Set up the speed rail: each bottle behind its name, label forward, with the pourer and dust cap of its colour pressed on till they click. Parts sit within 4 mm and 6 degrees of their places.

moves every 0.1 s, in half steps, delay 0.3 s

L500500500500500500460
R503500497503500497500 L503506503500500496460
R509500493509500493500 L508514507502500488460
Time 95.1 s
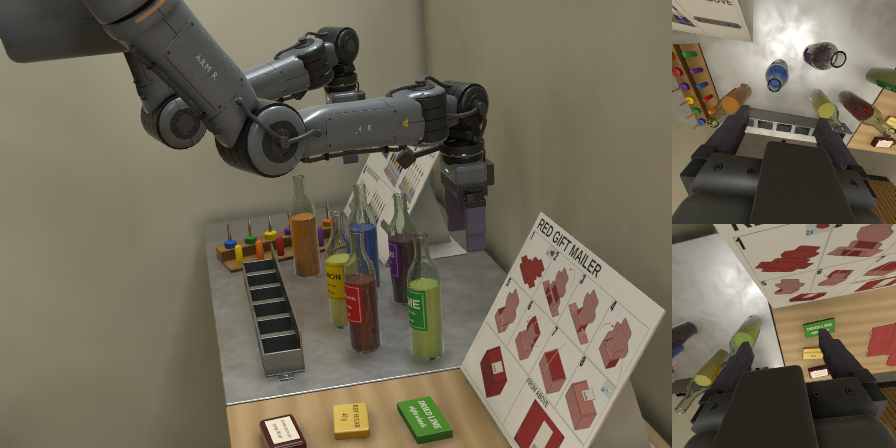C519 R538635615500600500517500402094e467573559 L491624716500600500518500402094e419586666

R517502483516502487500 L514526514504500478500
R527500474522502481500 L520536520505500470460
R532498461523502474500 L521538523506500468467
R534498449522504470500 L518534520507500471500
R533498440518506468500 L513526516507500477500
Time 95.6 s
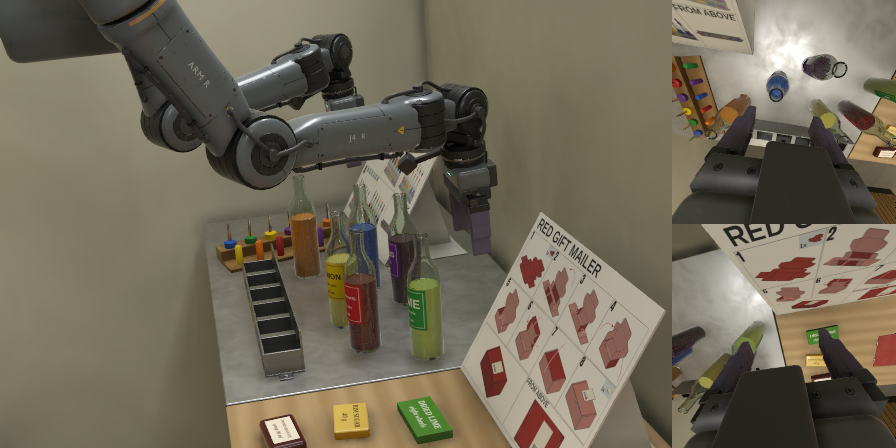C519 R541635613508599509517508402094e464576556 L493628719512599501517499402070e420587661

R534498434515506467500 L509518510504500484500
R533494425511506466500 L504508506503500493500
R529490417506506466500 L501502503
R523482412502506467500
R521472412500506466500
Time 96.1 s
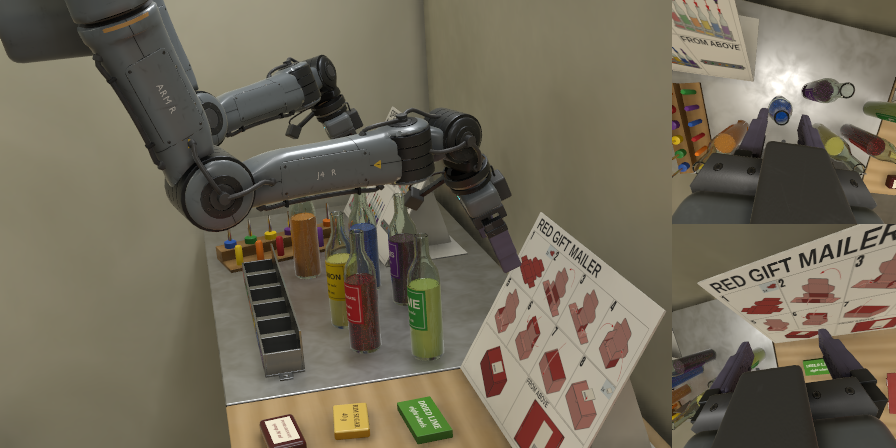C519 R550634597536590525517520404094e450584544 L497635723533594505517499401044e429585645

R516462412498504465500
R511458410494504466500
R507454413492506469500
R504450416491506469500
R500446416489504468500
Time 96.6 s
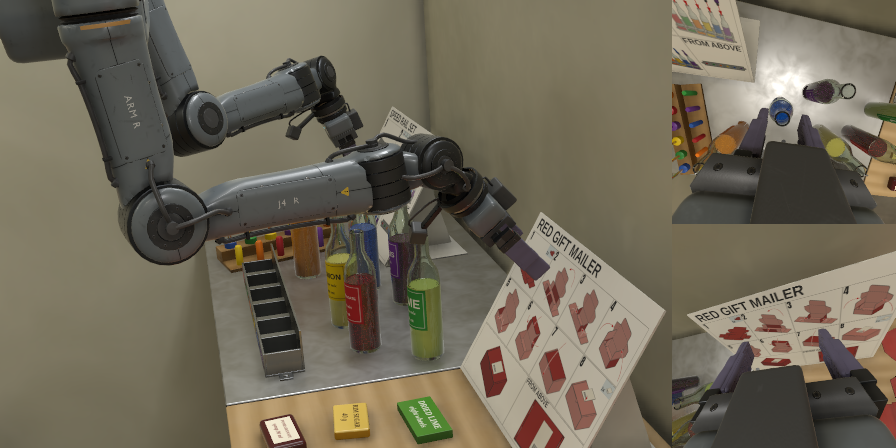C519 R556627572564573523518515403094e438588526 L497635723533594506517500401044e430585644

R494444419488504470500
R491438422488504470500
R489434427485502471500
R486430430483502470500
R482426433483502470500
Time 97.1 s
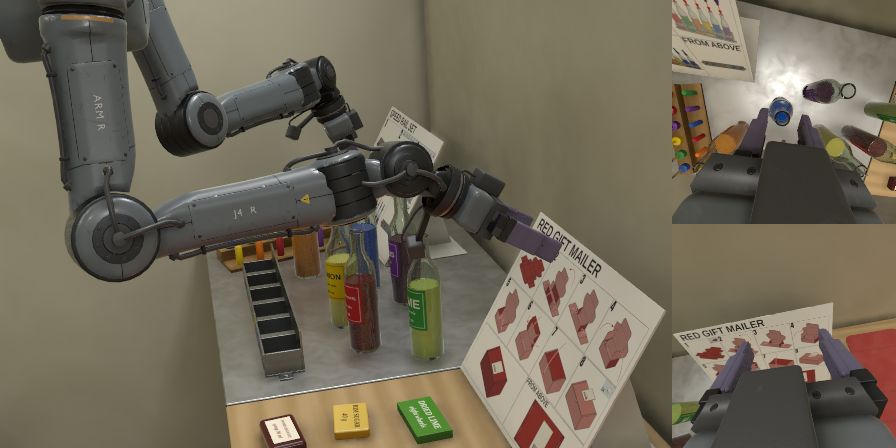C519 R556612549584553514516500401094e427586508 L497635723533594506517500401044e430585644

R478424438483502472500
R476422444481502471500
R473418451479500471500
R471416457481500471500
R470414461481500471500
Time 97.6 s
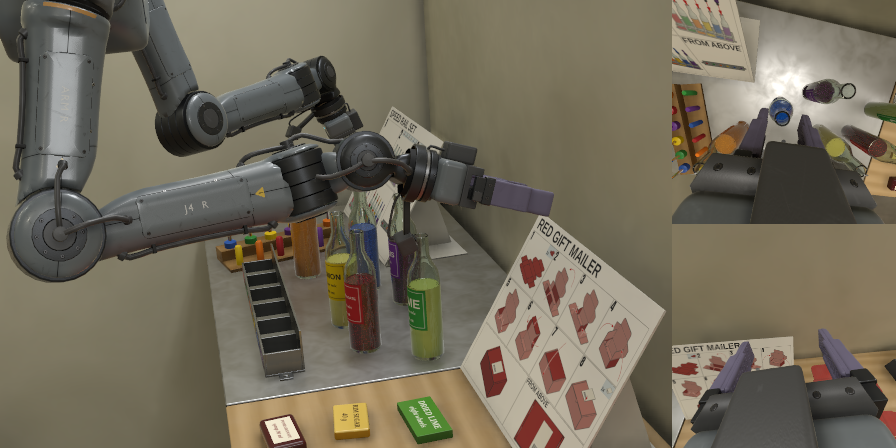C519 R551591531595529506512480403094e416581495 L497635723533594506517500401044e430585644

R465412468479500471500
R469424475481500476500
R476442484486498482500
R486464492492498488500
R494486498
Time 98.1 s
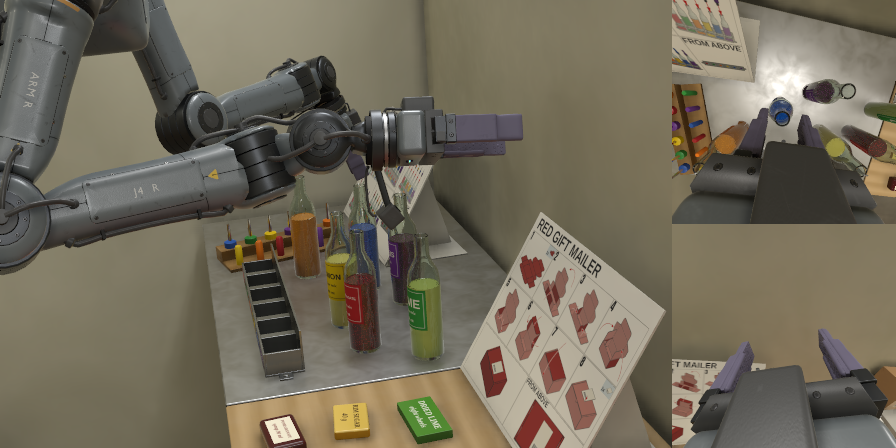C519 R542568520600504503504459409094e405573485 L497635723533594506517500401044e430585644

hold
hold
L500504500
L500518500
L500536500
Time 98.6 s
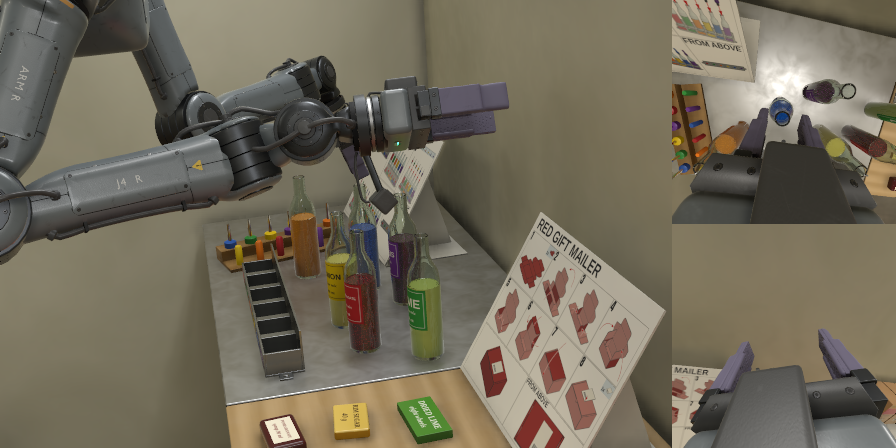C519 R539561518600497504502454411094e402570482 L497635723533594506517500401044e430585644

L501546498
L501546498499500497500
L500536500
L500524500
hold
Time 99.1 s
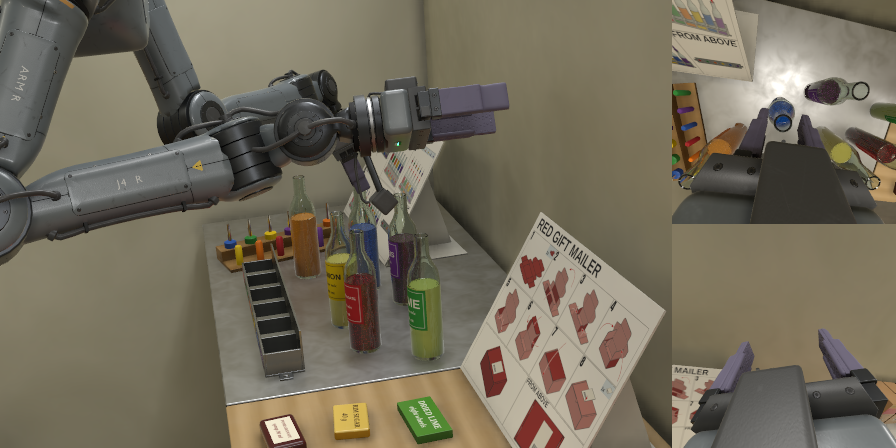C519 R539561518600497504502454411094e402570482 L497643723534594506517500401044e431585644

L499502502
L499500502502500501460
L500500500500500500460
L500500500500500500460
hold
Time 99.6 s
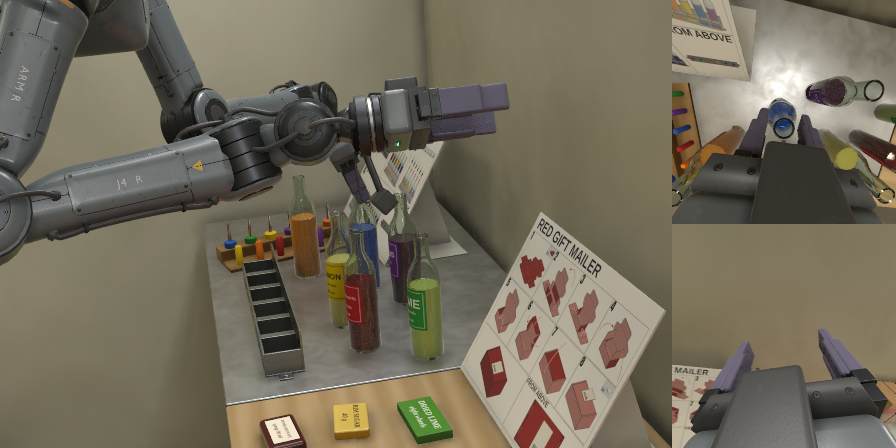C519 R539561518600497504502454411094e402570482 L497648723534594506517500401044e432585644

hold
L500500500500500500466
hold
hold
hold
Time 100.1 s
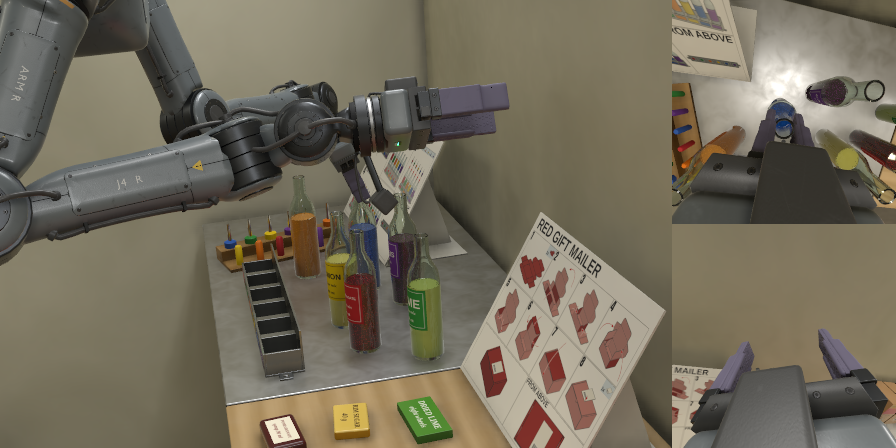C519 R539561518600497504502454411094e402570482 L497648723534594506517500401025e432585644

hold
hold
hold
hold
hold
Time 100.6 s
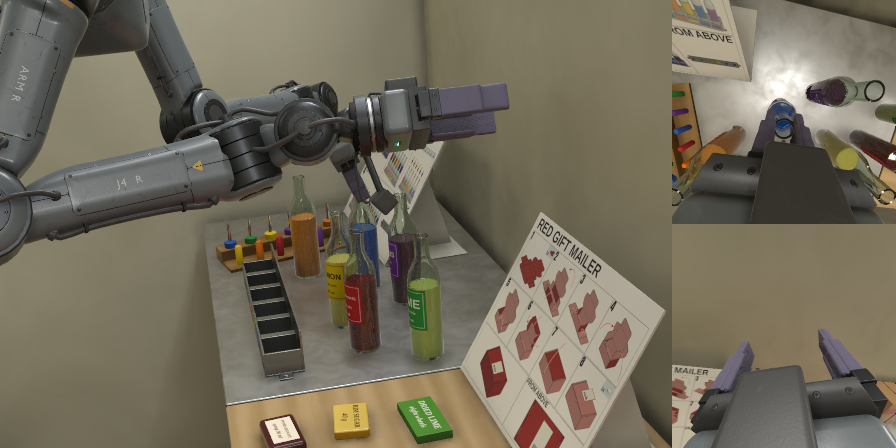C519 R539561518600497504502454411094e402570482 L498648723534594506517500401025e432585644

L500480500500492500500
L500456500500484500500
L500426504500478500500
L500404506500470500500
R500500500 L496410499501468498500
